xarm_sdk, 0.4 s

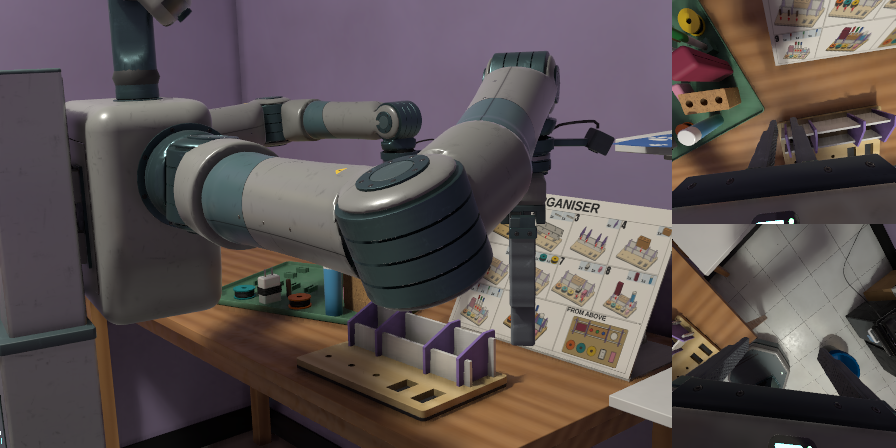R 349 -481 972, 0 0 -100, -63 -78 0, 128. L 570 126 889, 1 -1 -100, 17 -99 1, 24. Base. Camera -253 -1192 1269, 45 87 -20, 88 -47 -4
right.set_servo_cartesian([348.8, -481.0, 971.5, -179.8, -0.2, -38.9])
right.set_gripper_position(850)
left.set_servo_cartesian([570.5, 125.6, 888.5, 179.4, -0.2, 9.6])
left.set_gripper_position(159)
base.move(0.0, 0.0, 0.0)

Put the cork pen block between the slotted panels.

right.set_servo_cartesian([348.8, -481.0, 971.4, -179.9, -0.2, -38.9])
left.set_servo_cartesian([585.1, 240.0, 877.6, 179.9, -0.3, 8.9])
base.move(0.0, -0.1, 0.0)
